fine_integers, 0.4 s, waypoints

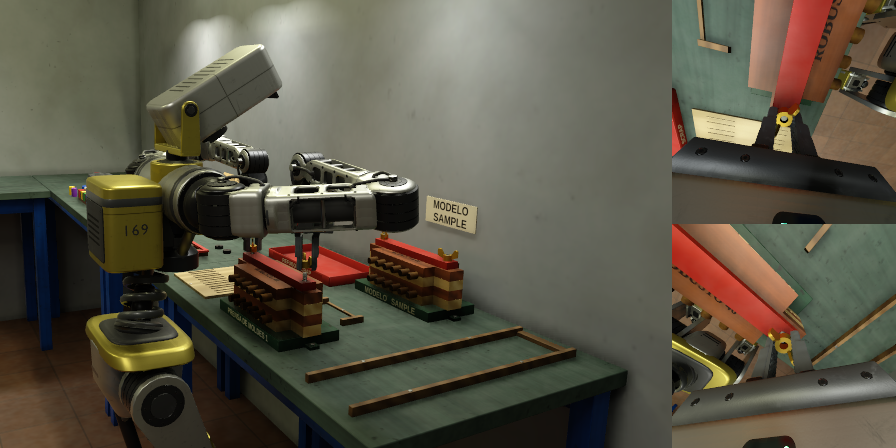R 285 -108 1035, 1 0 -100, 83 -56 1, 20. L 280 155 1019, 0 1 -100, -100 0 0, 20. Base. Camera -404 -1316 1400, 52 83 -19, 85 -53 3
28498,-10791,103505,27742,14675,167,1987,27986,15503,101943,-22190,22232,110,1989,0,0,0

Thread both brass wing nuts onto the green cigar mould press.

30504,-13158,104283,27754,14670,153,1485,28070,15510,101885,-22197,22215,108,1488,3,-1,0
